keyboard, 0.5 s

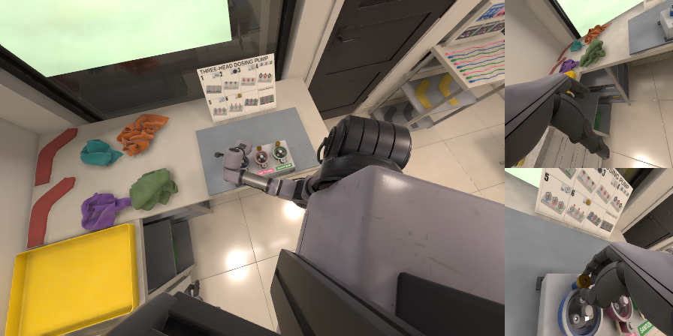R -58 819 352, 1 100 0, 31 0 95, 18, tips 13 28 123, 22 66 126, 5 56 123, -12 43 56, -28 40 51. L -163 710 -249, 0 100 0, 78 0 -63, 96, tips 15 12 123, 26 -105 124, 5 -106 125, -16 -106 122, -40 -102 103. Base. Camera 1732, 0 95 31, 100 0 0

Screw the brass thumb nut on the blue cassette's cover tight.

R> z18 thumb 1 -10 1 index 1 9 -1 middle 0 16 3 ring 0 -1 4 little 0 -1 3
